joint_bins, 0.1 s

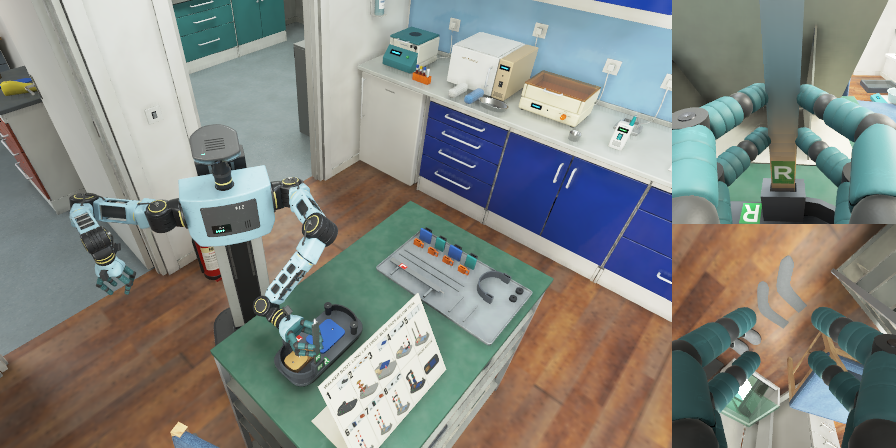R joints 86 117 -64 138 -72 103 128, 254 -401 171, 0 0 -100, 26 97 0, 37, tips 19 -27 132, 19 27 131, -19 27 131, -19 -27 131. L joints 102 13 -130 89 -159 97 36, 652 174 158, 85 53 0, 53 -85 -1, 15, tips 18 15 130, 19 -17 131, -19 -16 131, -19 15 131. Torso joints 687. Base. Camera 1374 34 1314, -71 20 -67, 28 96 -1

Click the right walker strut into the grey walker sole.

128 128 128 128 128 128 128 85 128 128 128 128 128 128 128 128 128 128 128 128 128 128 128 128 128 128 128 1 128 128 128 128 128 128 128 128 128 128 128 128 128 128 128 128
